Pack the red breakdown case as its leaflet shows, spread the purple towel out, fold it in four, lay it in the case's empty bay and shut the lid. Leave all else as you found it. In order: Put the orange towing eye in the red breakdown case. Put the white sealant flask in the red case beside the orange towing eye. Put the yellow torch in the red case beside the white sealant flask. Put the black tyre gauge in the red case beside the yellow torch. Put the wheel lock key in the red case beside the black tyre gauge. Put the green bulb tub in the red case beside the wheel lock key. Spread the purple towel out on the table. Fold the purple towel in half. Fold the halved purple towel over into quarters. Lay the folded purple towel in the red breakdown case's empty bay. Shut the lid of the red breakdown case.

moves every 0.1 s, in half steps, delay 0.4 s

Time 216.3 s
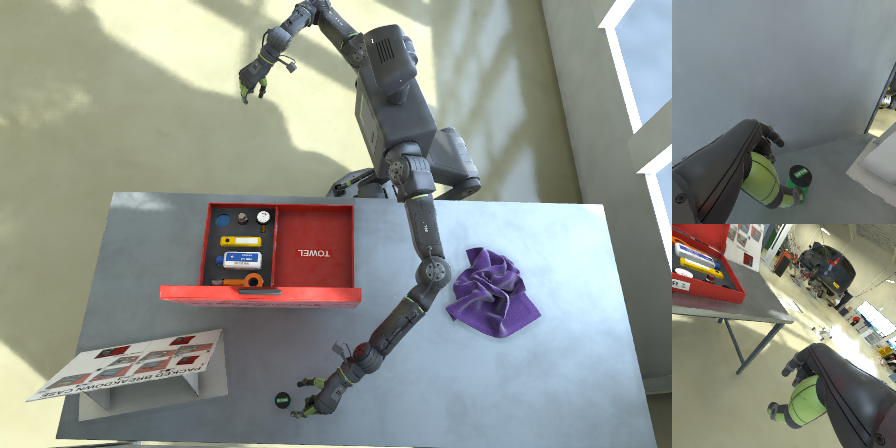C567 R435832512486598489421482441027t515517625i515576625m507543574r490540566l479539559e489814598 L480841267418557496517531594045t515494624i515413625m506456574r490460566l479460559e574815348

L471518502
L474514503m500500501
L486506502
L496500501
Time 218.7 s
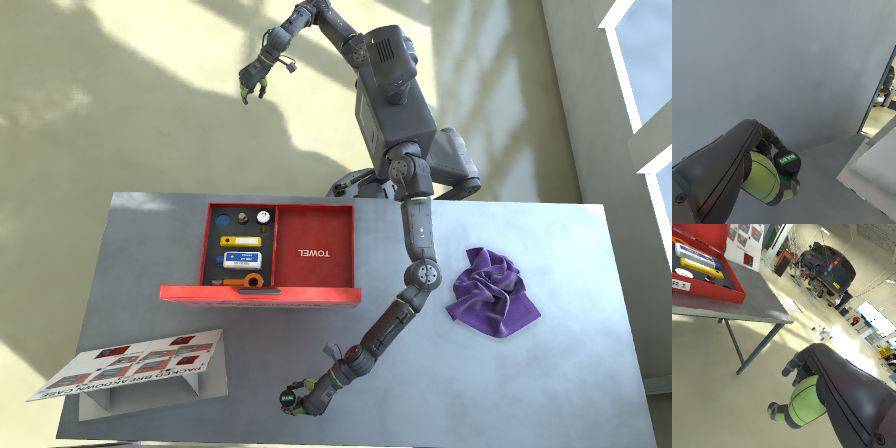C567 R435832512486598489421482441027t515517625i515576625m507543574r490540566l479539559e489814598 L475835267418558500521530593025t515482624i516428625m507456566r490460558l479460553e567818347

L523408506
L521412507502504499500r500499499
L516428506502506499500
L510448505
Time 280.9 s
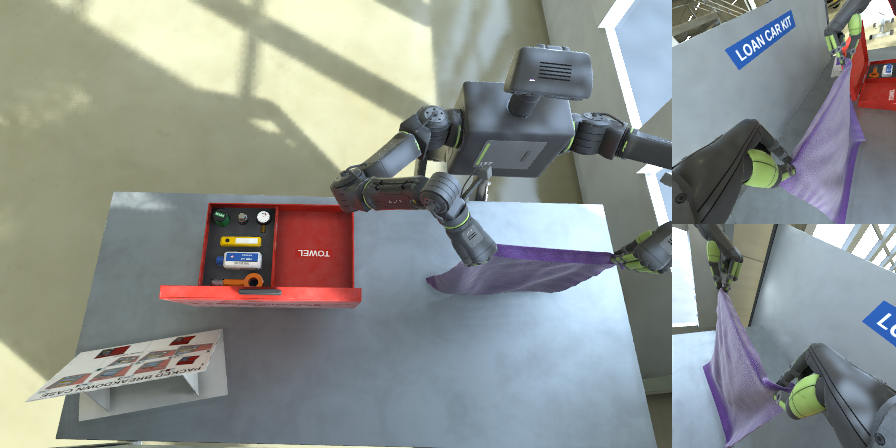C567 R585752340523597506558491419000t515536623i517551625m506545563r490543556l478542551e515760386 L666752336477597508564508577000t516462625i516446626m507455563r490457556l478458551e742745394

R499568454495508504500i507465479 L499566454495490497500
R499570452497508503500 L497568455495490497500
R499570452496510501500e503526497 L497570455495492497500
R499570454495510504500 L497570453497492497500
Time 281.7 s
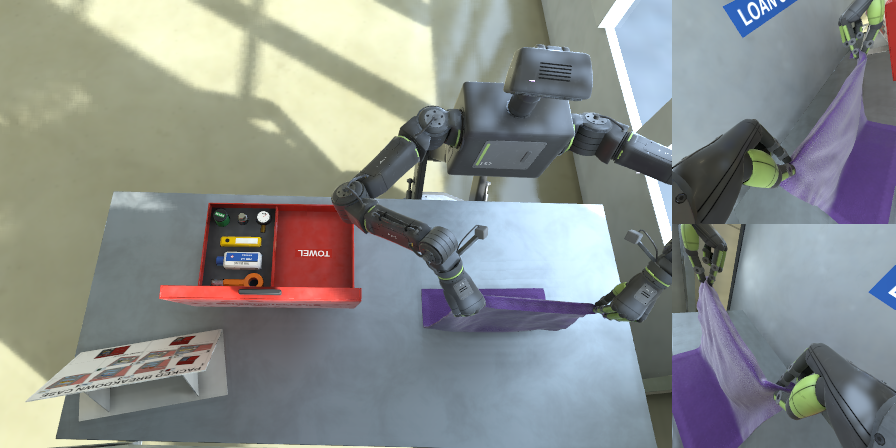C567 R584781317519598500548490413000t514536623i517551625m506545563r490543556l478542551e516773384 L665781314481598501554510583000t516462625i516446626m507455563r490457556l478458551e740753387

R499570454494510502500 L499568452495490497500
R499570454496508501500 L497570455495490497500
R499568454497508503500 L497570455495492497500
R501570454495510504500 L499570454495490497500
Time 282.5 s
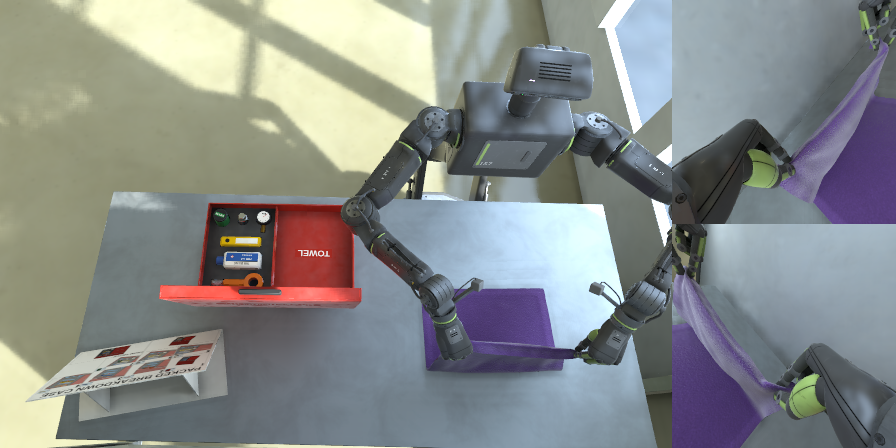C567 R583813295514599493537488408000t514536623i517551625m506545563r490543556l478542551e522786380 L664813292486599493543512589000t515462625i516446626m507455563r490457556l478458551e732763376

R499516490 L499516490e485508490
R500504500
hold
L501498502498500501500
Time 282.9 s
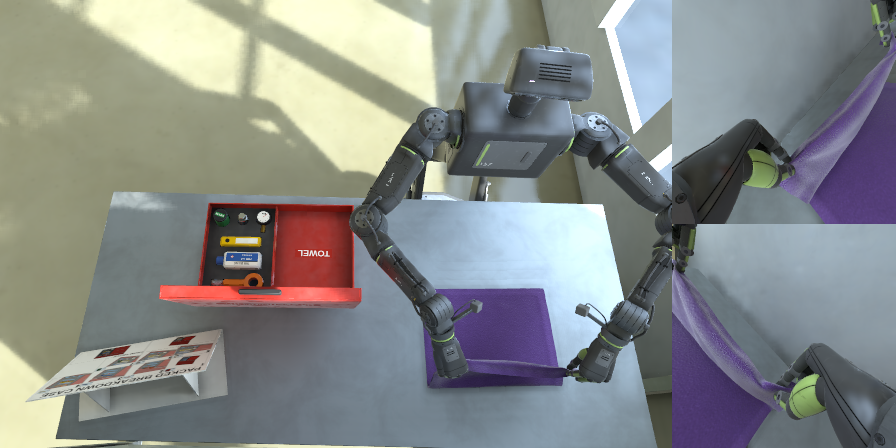C567 R583826286511599490532487406000t514536623i517551625m506545563r490543556l478542551e528791377 L664826283488599491538513592000t515462625i516446626m507455563r490457556l478458551e725769371

L501498502
hold
hold
hold
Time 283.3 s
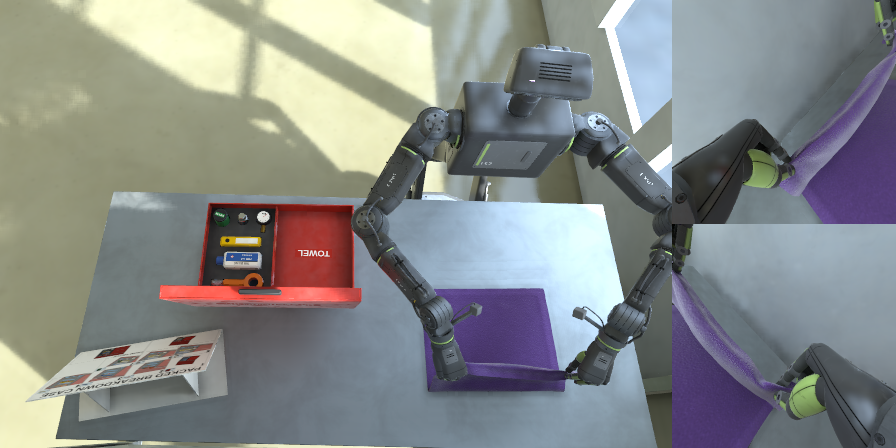C567 R583828285511599489531486406000t514536623i517551625m506545563r490543556l478542551e529792377 L664828282488599490537514592000t515462625i516446626m507455563r490457556l478458551e723770370

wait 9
R498508515502496501500 L499508517502504499500
R499522532506490500500 L498522536506510500500
R498538551508482498500 L498538557511518501500
R496548564512476497500 L498548571511524501500
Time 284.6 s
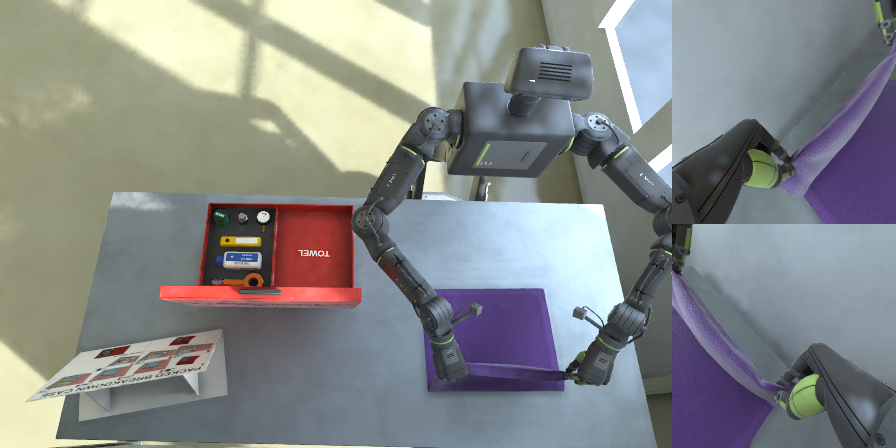C567 R583828285511599489531486406000t514536623i517551625m506545563r490543556l478542551e529792377 L664828282488599490537514592000t515462625i516446626m507455563r490457556l478458551e724770370

R495554570514476498500 L498554580513526502500
R496556572514474498500 L497556582515526502500
R496550574512474499500 L498550580513524501500e520520519
R498542573510476499500 L498542578509524502500e520514519
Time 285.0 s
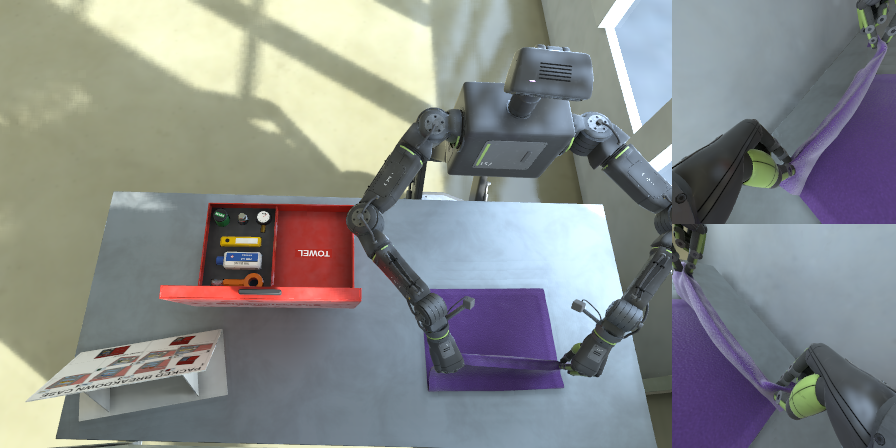C567 R583835293513599495540490409000t514536623i517551625m506545563r490543556l478542551e526795380 L664834291487599496546509588000t515462625i516446626m507455563r490457556l478458551e727772372

R500532571506478500500e476506526 L499532575506524500500
R499524569504478501500 L500524573504522501500
R500516565502478499500 L501518568502520499500
R502514564502480499500 L502514564502520499500
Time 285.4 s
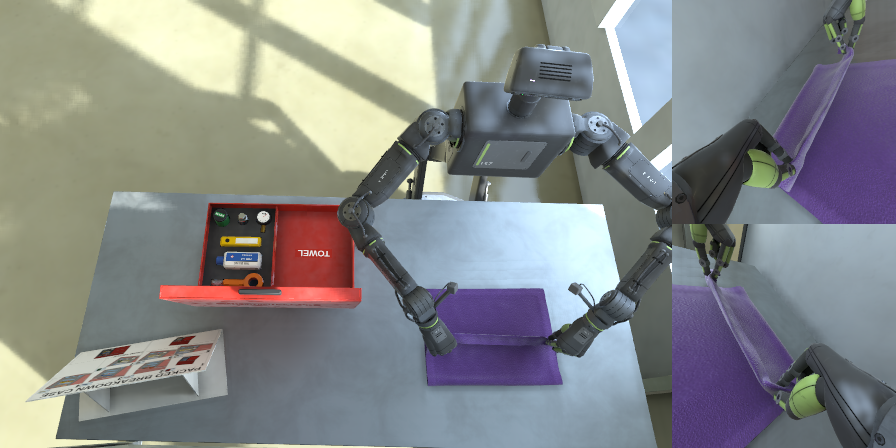C567 R582846309514599507556498417000t514536623i517551625m506545563r490543556l478542551e520800387 L664846308487599508562502578000t516462625i516446626m507455563r490457556l478458551e733778377

R502512564500480500500 L501512562502520499500
R501512562500480500500 L501512562502520499500
R499510554502484499500 L502510556500518500500
R501508546502486499500 L501508546500514500500t504462480
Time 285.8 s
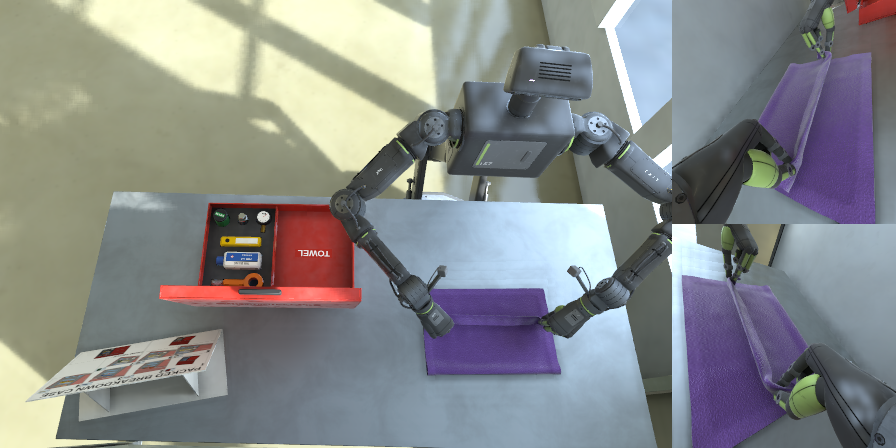C567 R583852324512599511569500428000t514536623i517551625m506545563r490543556l478542551e514801394 L664852324489599512574500567000t516462626i516446626m507455563r490457556l478458551e738780383

R499504525t503522491i504477488m500499503r500499502l500499501 L501502527t502473488i505525488m500501503r500501502l500501501
R498500509t502502498i500504499m500498507r500499504l500499503 Lt500497497i501500498m500502507r500501504l501502503
Rt501488501i498521501m500499507r500498508l501497506 Lt499514499i499481500m500501507r500504507l501502507
Rt501485501i498522500m500499508r500499505l501498507 Lt499517499i499480499m500500506r500502508l500501504
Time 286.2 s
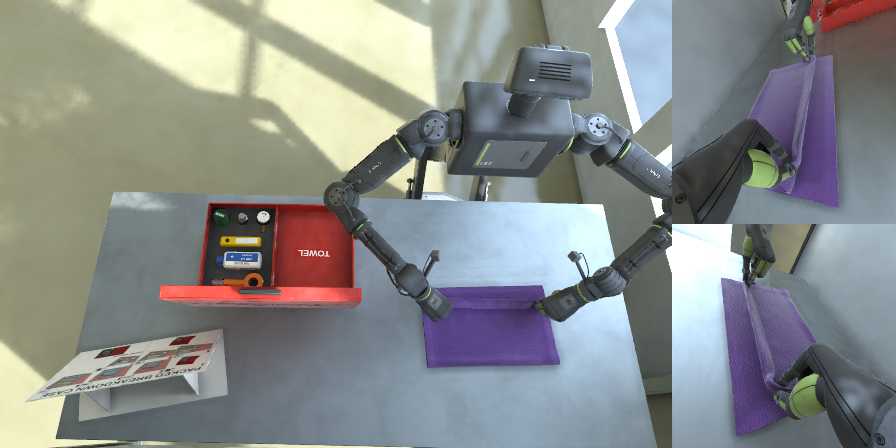C567 R583854337511599513578500438000t514536623i517551625m506545563r490543556l478542551e510801400 L664854336491599514583500556000t516462626i516446626m507455563r490457556l478458551e743782388

Rt500484502i498519499m500500505 L499498502t498518499i498482499m499499504
Rt499493501i499506499r500500502 Lt499507500i499494500l500500502
Rt500499500i500499500m500500502 Li499500500m500500503
R501496502t500496500i500503501m500500501r500500502 L501496502t500505501i500496501m500500502r500500501
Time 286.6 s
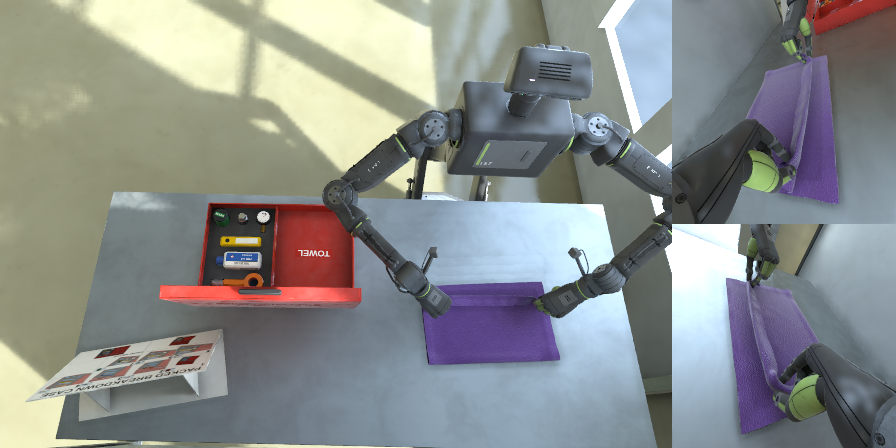C567 R583855339510599514580500439007t516531623i516562626m506544569r490541561l478539555e509801402 L665855338491599514584499555006t516468624i516438626m507456569r490460561l479460556e744782389

R494482500t500492500i500508500r500500502 L506482498t500508500i500493500l500500501
R487466498 L512464497m500500501
R479446498 L520446496e512476513
R474432497i500501500 L528432496e516470518
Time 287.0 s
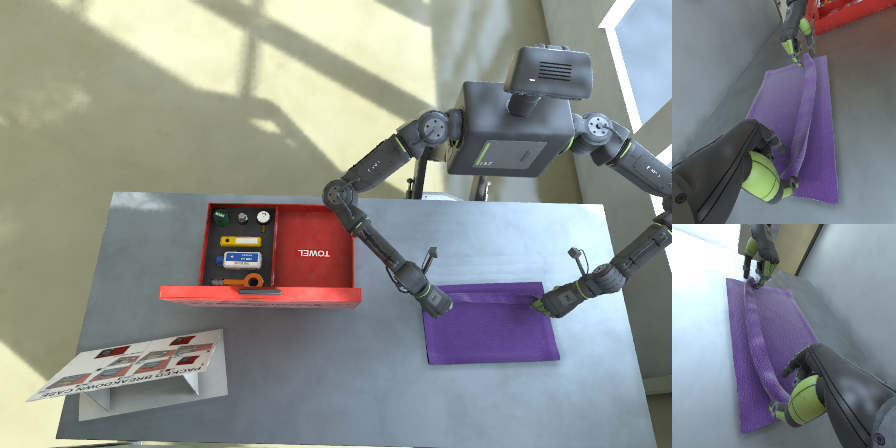C567 R583855339510598514580500439022t515521625i515573625m506543574r490540564l479539559e509801402 L665855339491599514584499555023t515479624i515426625m506456573r490460566l478460558e744782389

R469422494 L530424495l501501501e513472517
R470424496 L529424494e514478519
R476438497 L524438495e511482516
R485456498 L516456497e504486505
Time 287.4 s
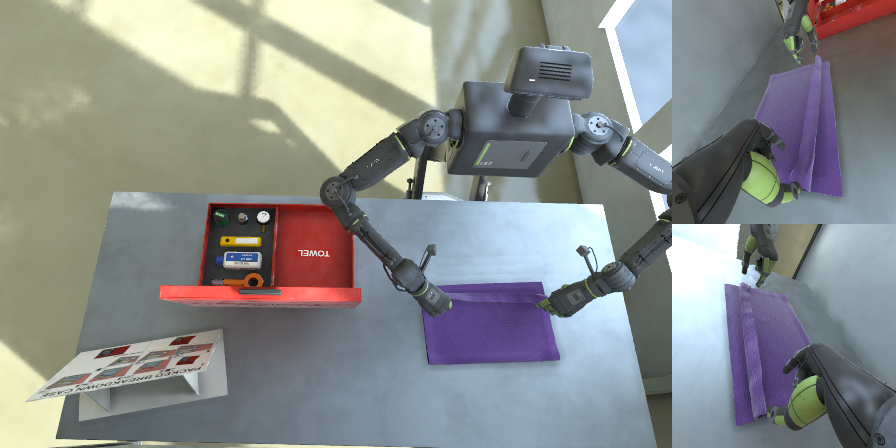C567 R579846338510599514580500439034t515513625i515581625m506543574r490540566l479539559e507798402 L668846337491599514584500555034t515487624i515419625m506456574r490460566l478460559e745779391

R491476498 L510476499
hold
hold
hold
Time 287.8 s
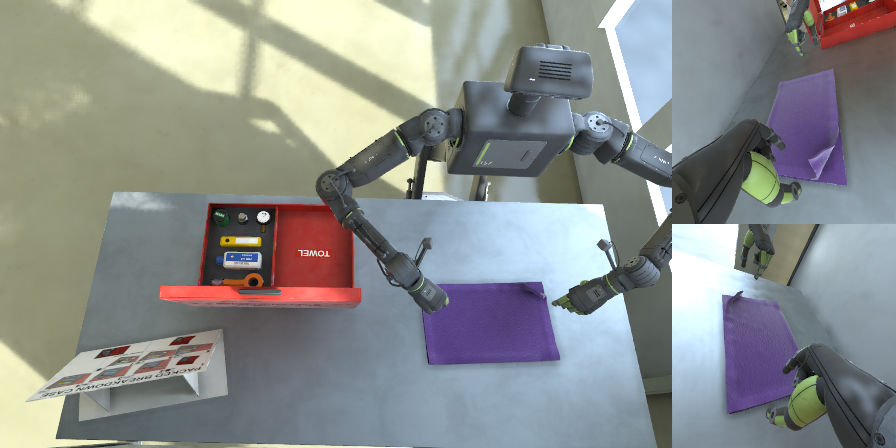C567 R574832337510599514580500439035t515512625i515581625m506543574r490540566l479539559e504792403 L674832336491599514584500555035t515487624i515419625m506456574r490460566l479461560e749774396

R518500505498496501500
R542504507498490501500
R570510511496486501500
R592512515494482502500e537514454
R607514517494478502500
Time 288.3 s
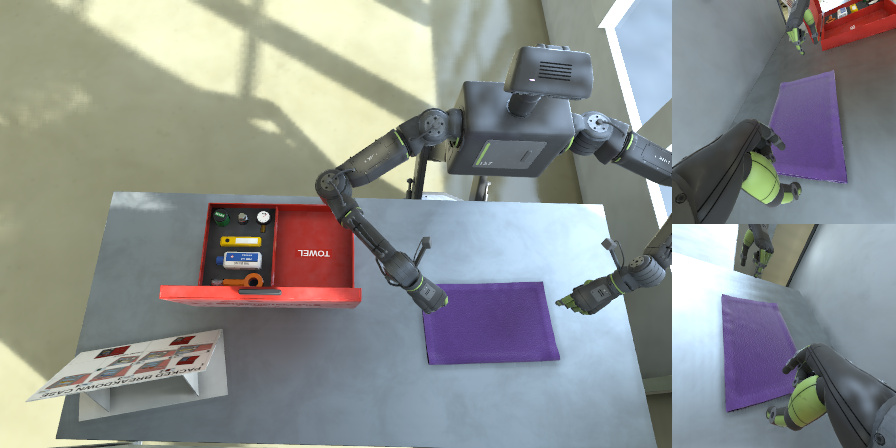C567 R573830336510598514580500439035t515512625i515581625m506543574r490540566l479539559e504791403 L674830336491599514584500555035t515488624i515419625m506456574r490460566l479461560e749773396

R615516517494478502500
R618516518494478502500
R616516519494476502500
R616516520492476502500
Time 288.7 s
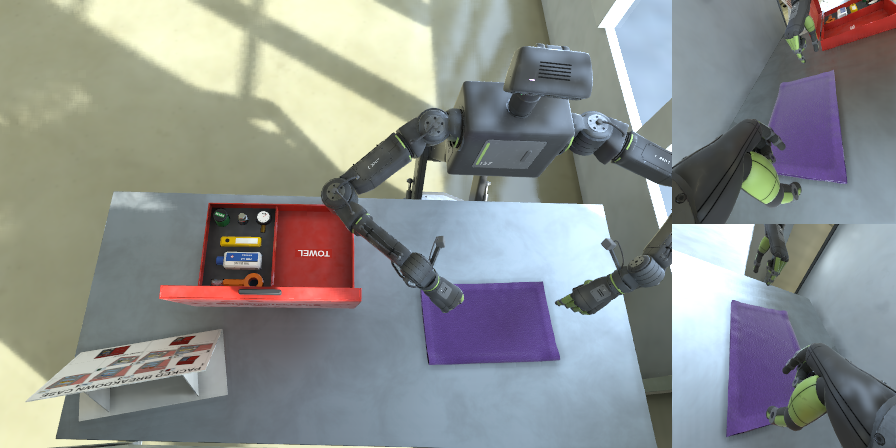C567 R587832338508599512585499448035t515512625i515581625m506543574r490540566l479539559e509794396 L674830336491599514584500555035t515488624i515419625m506456574r490460566l479461560e749773396

R616516519492478500500 L498500499498502501500
R616516519494476500500e593510454 L496506485493510498500
R616516519494476502500 L492516465486520496500
R615516517492478500500 L485528435475534493500
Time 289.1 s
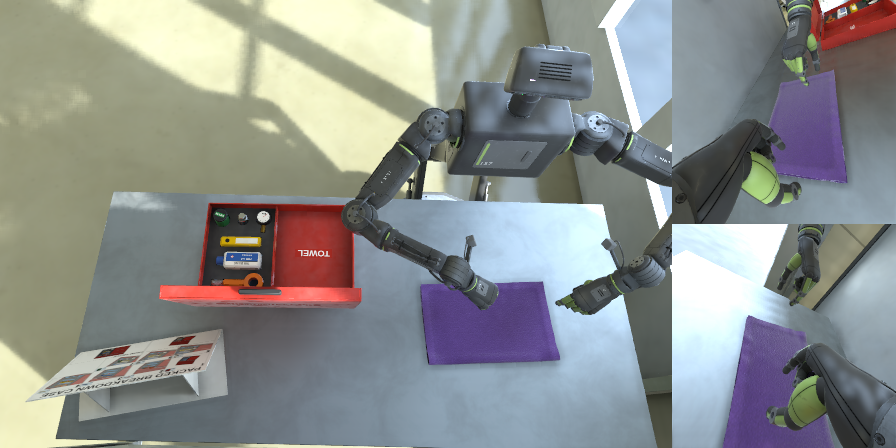C567 R613836341504599510593499464035t515512625i515581625m506543574r490540566l479539559e524799383 L674830336491599514584500555035t515488624i515419625m506456574r490460566l479461560e749773396

R613516517494478500500 L481540414466544491500
R605514517494478500500 L481546406464548490500
R597512518494480500500 L483544411463548488500e442534442
R573510514494486500500 L486534431470538490500e449524454
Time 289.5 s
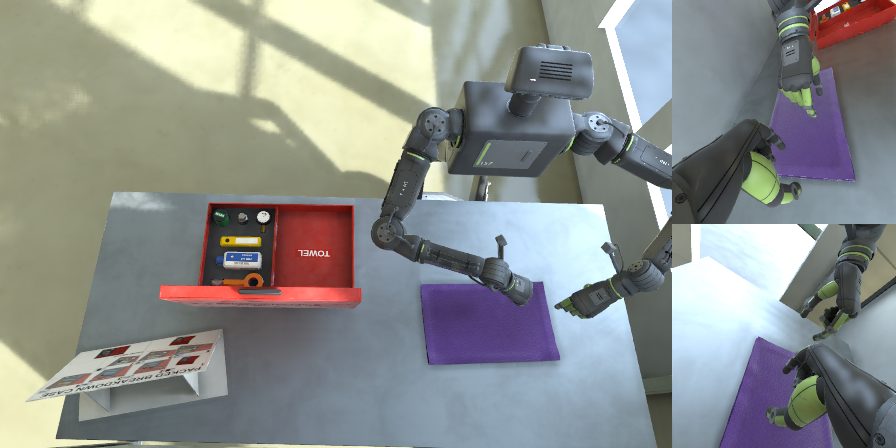C567 R639841344501600505598500481035t515512625i515581625m506543574r490540566l479539559e545802372 L674832331493599510588501548035t515488624i515419625m506456574r490460566l479461560e747774393

R547504511496490501500 L490520453479526493500
R521500507 L494508479489514497500
L497500497
hold
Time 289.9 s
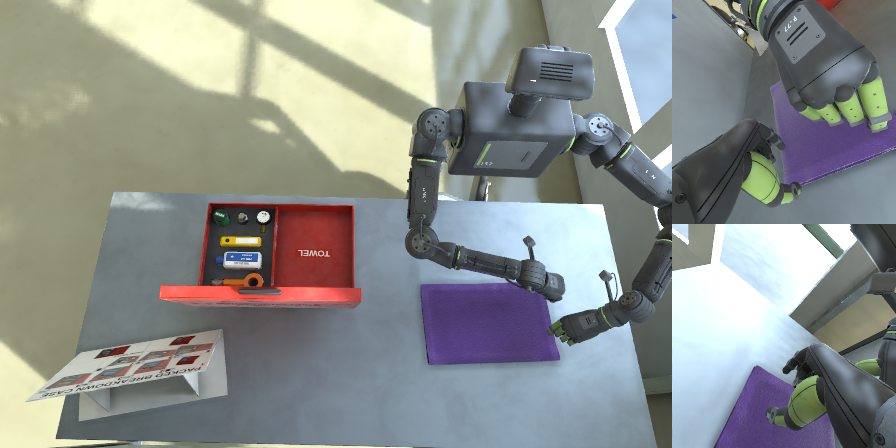C567 R663845346500600501600500498035t515512625i515581625m506543574r490540566l479539559e568803368 L671842311500599486599502514035t515488624i515419625m506456574r490460566l479461560e735781380

R498498501499500498500
R498498501
hold
hold
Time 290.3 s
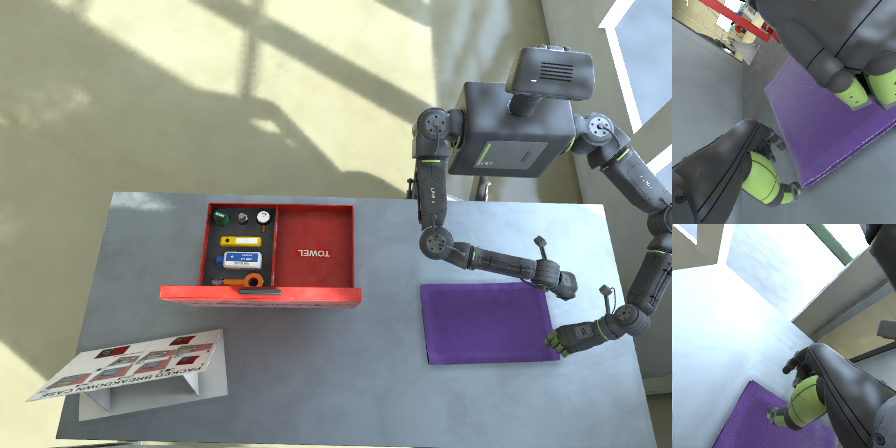C567 R669845347499600500600501503035t515512625i515581625m506543574r490540566l479539559e575802368 L669845304500597476600500501035t515488624i515419625m506456574r490460566l479461560e730784376

hold
hold
R497498503 L496496501
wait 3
R494514502 L499516504
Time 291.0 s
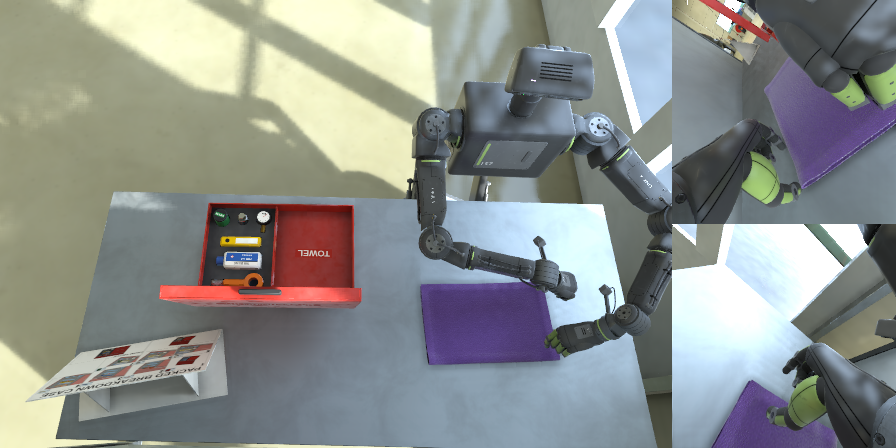C567 R669846347500600500600500503035t515512625i515581625m506543574r490540566l479539559e574803368 L669845304500597476600500502035t515488624i515419625m506456574r490460566l479461560e730784376

R490534501 L501536504498500499500
R488554501500502500500 L502556506
R490564501 L500562506
R492556502 L499556504
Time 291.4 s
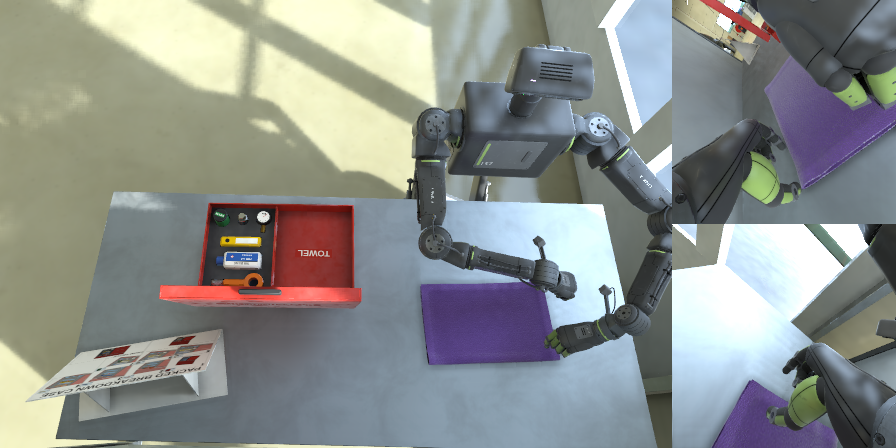C567 R669846347500600500600500503035t515512625i515581625m506543574r490540566l479539559e574803368 L669846304500597476600500502035t515488624i515419625m506456574r490460566l479461560e730783376

R497538503t500505500i500495500e502514508 L499538502t500495500i500505500
R494520502e499504502 L495518504
R487518499i500495500 L493516504t501495500i501505500
R487518499i500495500 L494516500t500496500i501505500
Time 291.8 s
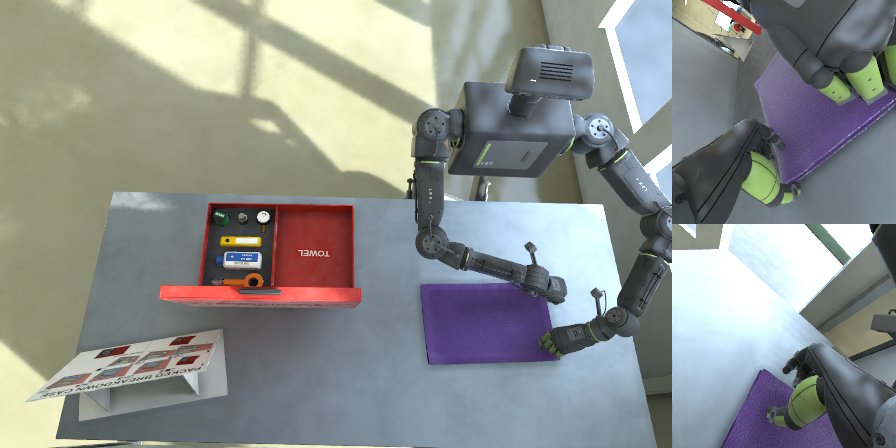C567 R667858347500600500600500502035t515512625i515581625m506543574r490540566l479539559e573808371 L670858304501597476600500502035t515488624i515419625m506456574r490460566l479461560e729789376

R487518499t501504500i500495500 L494516502t500496500i501505500e491498492
R487518499501500498500t501504500i500495500 L495514504i501504501
Rt501504500i500495500 L497514503t500496500i501503501
R490516501i500494500 L497514503t500496500i501503501
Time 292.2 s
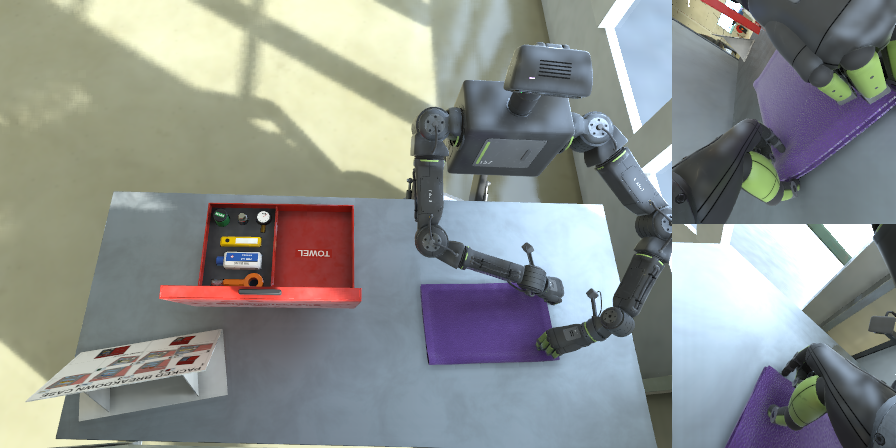C567 R666860347499600499600501502029t514515624i515576625m506543574r490540566l479539559e573809371 L668860304499597474600501502028t515483624i514424625m506456574r490460566l479461560e727792376

R488516501t500503501i500494500 L497516503t500496500i501504501
R490516501i500494500 L497516503t500496500
R490516501t500502501i500494500 L497516505t500496500i500503501
R490516501t500503501i500494500 L499516504t500496500i500504500
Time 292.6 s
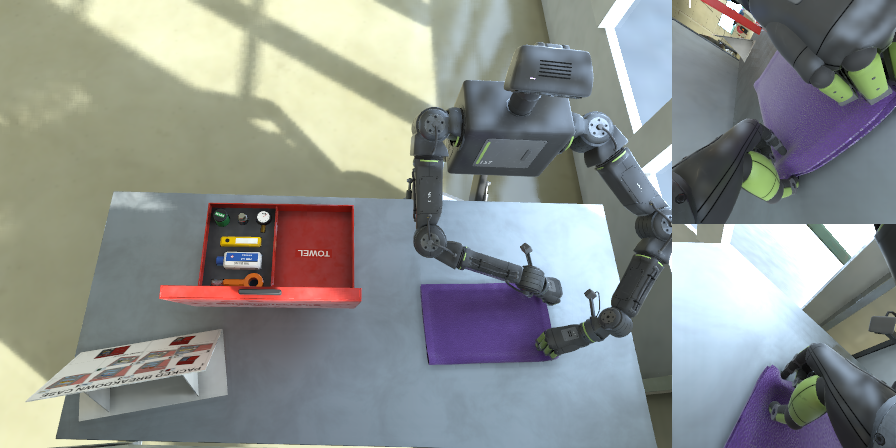C567 R665860347499600499600501502022t515519624i515570626m506543574r490540566l479539559e572809371 L667860304499597474600502502021t515479624i514430625m506456574r490460566l479461560e727791375

R490518501t501503501i501493500 L497516503t500496500i501504500
R488518501t500503500i501493499 L497516503t500495500i501504500
R488518501t500504500i501492499 L497516505t500495500i500503501
R486518502t500503500i501493499 L495516506t500495500i500503501
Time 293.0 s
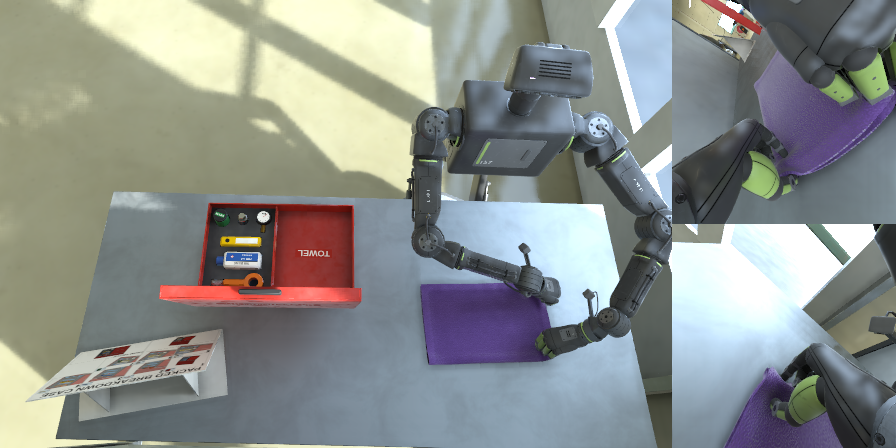C567 R664860347499600499600501502015t515524624i515564626m506543574r490540566l479539559e571809371 L666860304499597474600502502014t515475624i515435625m506456574r490460566l479461560e726791375

R486516502 L495516506t500495500i501503501
R490516501t501501501i501494500 L497518505t500494500i501504501
R492514500t500501501 L499514504t500494499i501504500
R492496502t500501501i500499499 L502498506t500493499i501505500
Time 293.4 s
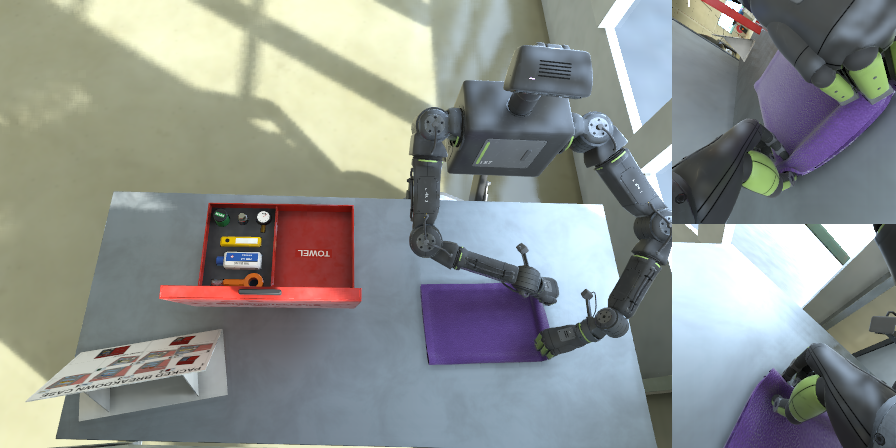C567 R662860347500600499600500502006t515529623i516557626m506543574r490540566l479539559e569809371 L664860304499597474600501502007t515470625i516440625m506456574r490460566l479461560e725791374

R490476501t500502501 L497478505t500493500i500501500
R477448500t500504500 L478448502t500494500
R459424503t500506500 L455424503t500493499e494456485
R450418506t500506500i500499500 L440416503t500491499
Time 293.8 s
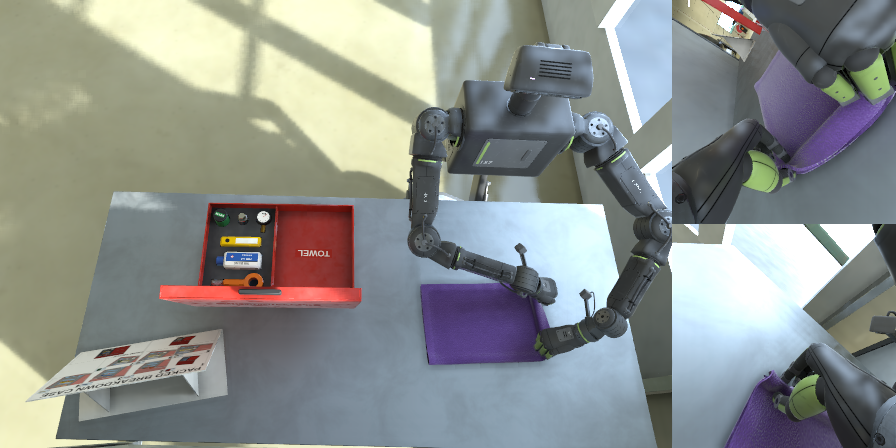C567 R661860347500600500600500502002t515532624i516555627m506543574r490540566l479539559e568810371 L663860304500597474600501502001t515466625i516444626m506456574r490460566l479461560e725791374

R447422505t500506500 L440420501t500491499
R457438502t501507499 L452438499t500493499
R473458500t501508499 L466458499t501485494i503519494m500500498r500500499l500499499
R488478501t501509499 L484478501t503473487i506532486m500500497r500500497l500500497
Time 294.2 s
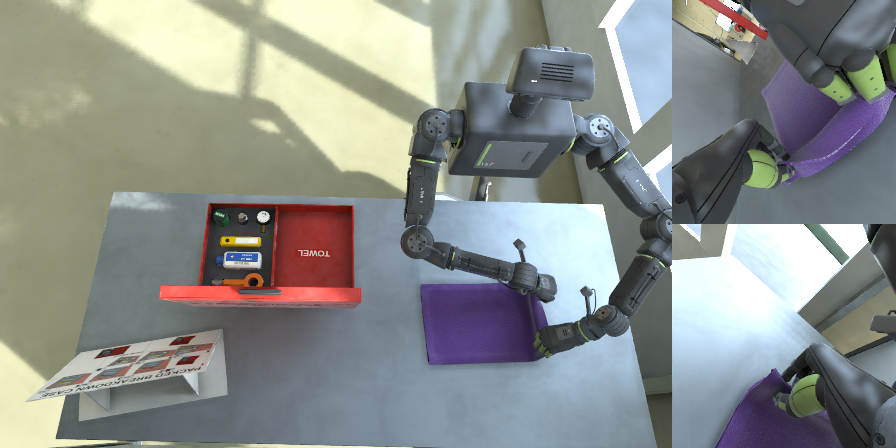C567 R655848347500600500600500502001t514534625i516557626m506543574r490540566l479539559e562806370 L658848304500597475600500502000t515462625i516442627m506456574r490460566l479461560e725785372

R497492503t501510497i502489497 Lt505463479i508541478m500500497l501500497
Rt503523491i505475490m500500497r500500498l500501498 Lt505463480m500500497r500500497l501500497
R499498502t505534483i507463482r500500497l501500497 L499496502m500500497r500500497l501499497
Rt505537480i508462479m500500497l501500497 Lm500500497r500500497
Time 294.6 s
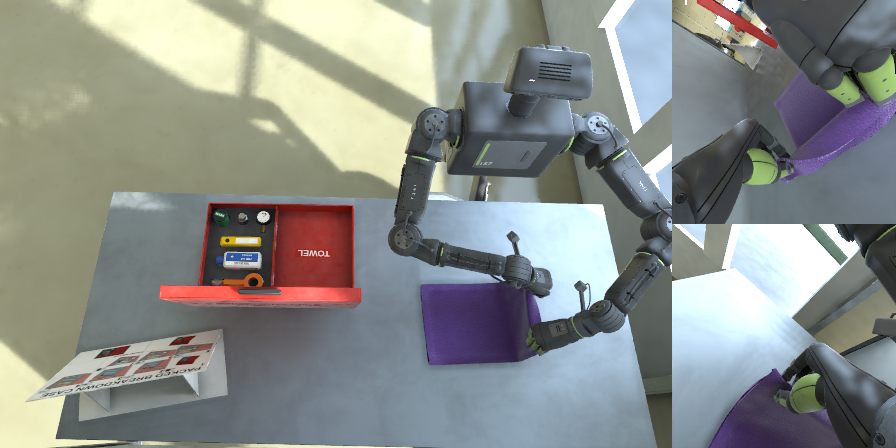C567 R647837347500600500600500502000t514537625i515559627m506543574r490540566l479539559e554800369 L648836303501597475600500502000t515460625i516442627m506456573r490460566l479461559e721779369

Rm500500497r500500497l501501498 Lm500500497r500500497l500500498
Rm500500497r500500497l501500498 Lm500500497r500500497l500500498
Rm500500497l500500498 Lm500500497l500500498
R494496502m500500497r499500497l500500498 L494498502m500500497r500499497l500499498
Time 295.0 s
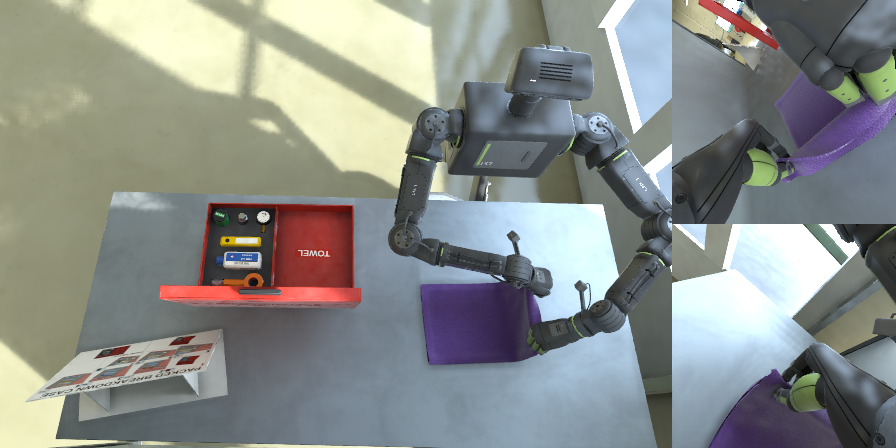C567 R647836347500600500600500502000t515539625i516557626m506543572r490540563l479539557e554800369 L648836304500597475600500502000t515459625i516443627m506456570r490460562l479460555e721779369

R478492502i508463479m500500497l500500498 L478492502m500500497
R453486503m500500497r500501497l500501498e460490507 L452486501l500499499
R424478503m500500497l500501498e435486515 L425478501m500499498r499499499l500499499
R405476503r500501498e422488525 L404476501e436480466
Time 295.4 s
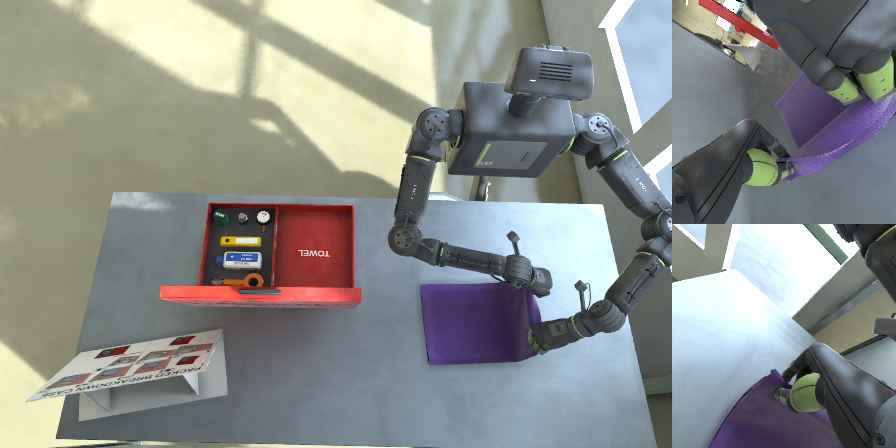C567 R647836347500600500600500502000t515539625i516557626m507543568r491540560l479539554e554800369 L648836303500597475600500502000t515459625i516443627m506456566r490460559l479460553e721779369

R395486503502498499500m500501498r499501499l500501499e416494535 L394484500r500499499
R393500504e419498542 L394496500r500498499
R399514504m500501499r500501499l500501499e424502547 L400514500500498500500
R405526503501500502500r500501499 L406524500
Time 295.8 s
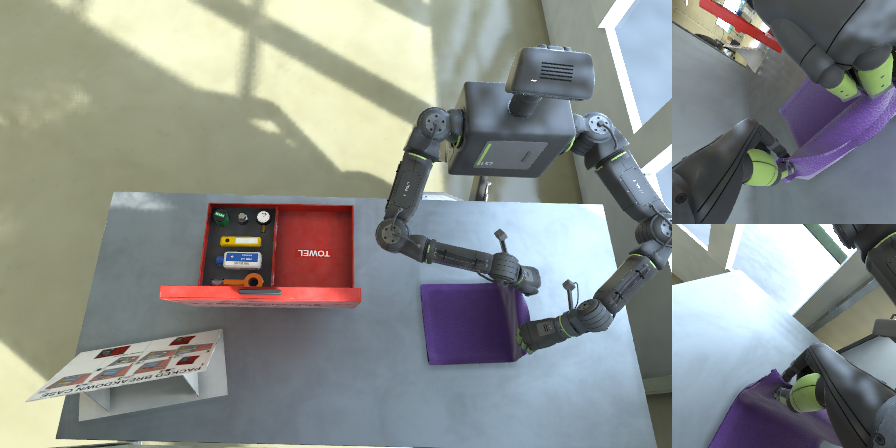C567 R635833347500600499600500502000t515539625i516557626m507544565r490541557l479540552e545798371 L636833303500597476600500502000t515459625i516443627m506455563r490459557l478459551e715777365

R413534502 L415534500498500501500
R422540504 L421538500
R430542504r500501500 L429540500
R438544503 L439542499
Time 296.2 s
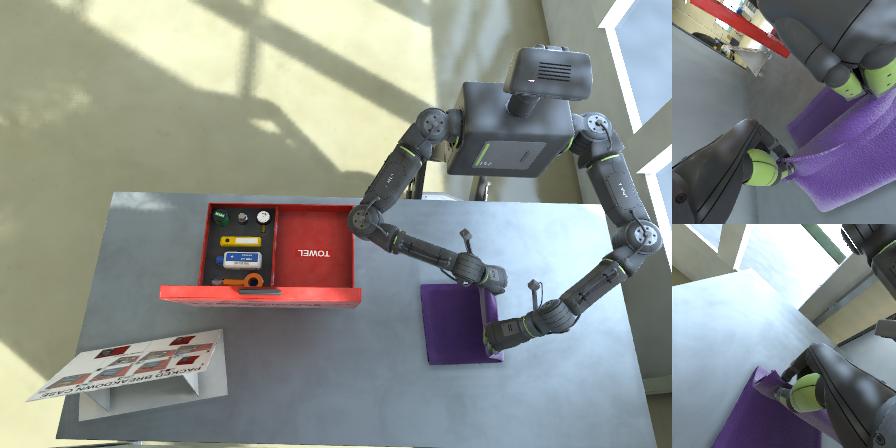C567 R612834348501600500600499502000t515539625i516557626m507545563r490542556l478542551e526797380 L613834303501597476600500502000t516459625i516443627m506455563r490457556l478459551e697775359

R447546503 L450544500e431530507
R457544504 L458542500e436526510
R468538503 L468536499
R476530505t505535482i507464481 L477528500t504465482i507536480
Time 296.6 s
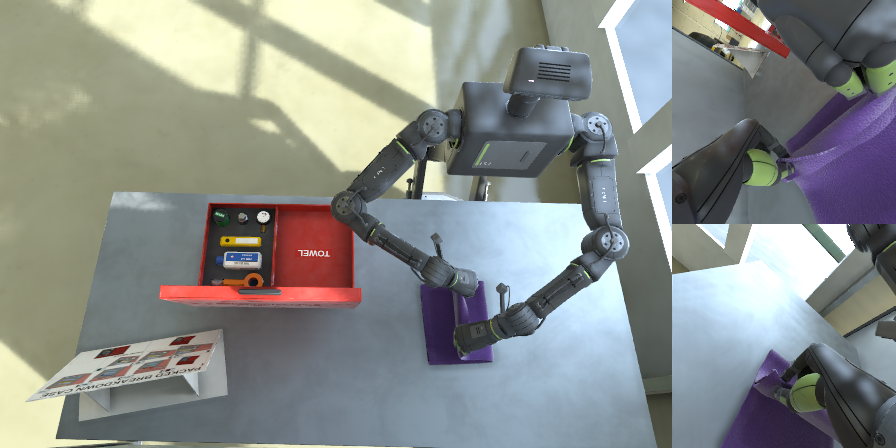C567 R595843348501600500600499502000t514539625i516557626m507545563r490543556l478542551e515799392 L596843303501597476600500502000t516459625i516443627m506455563r490457556l478459551e680782358

R489516505t503521490i504478489m500500502r500499502l501499502 L490512501t502480490i504522490m500501503r500501502l500501501
Rt501497498i500502498m500499508r500498506l501498505 Lt500505498i500499498m500501504r500501504l501502506
Rt500483499i498515499m500499509r500496507l501498508 Lt500518499i499484499m500501510r500502509l500502505
Rt500482500i497516499m500499508r500498507 Lt500520500i499482499
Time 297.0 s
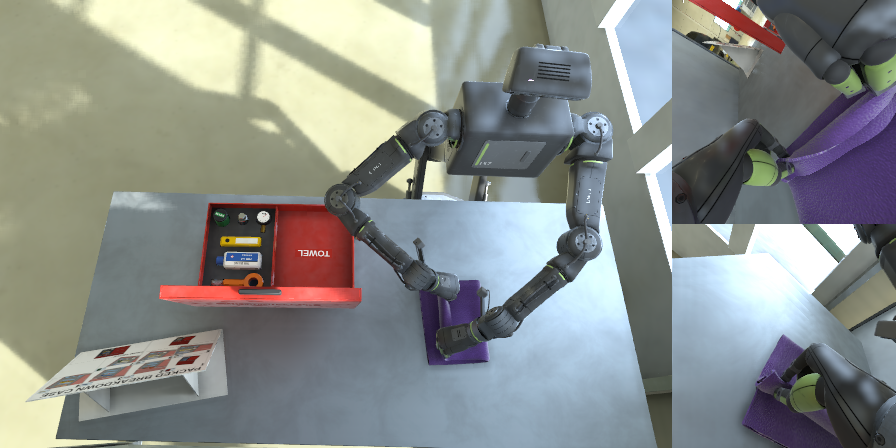C567 R586852348501600500600499503000t514539625i516557626m507545563r490543556l478542551e511800398 L586853303501597476600499502000t516459625i516443627m506455563r490457556l478459551e667787360

Rt501483500i498515500 Lt499519500i499483500r500501505l500500502
Rt501494500i500505500l500500502 Lt500507500i500495500m500500502
Rt500499500r500501501 Lt500501500m500500502r500500501l501500502
R502492499t500494500i501506500 L501490504t500506500i500494500
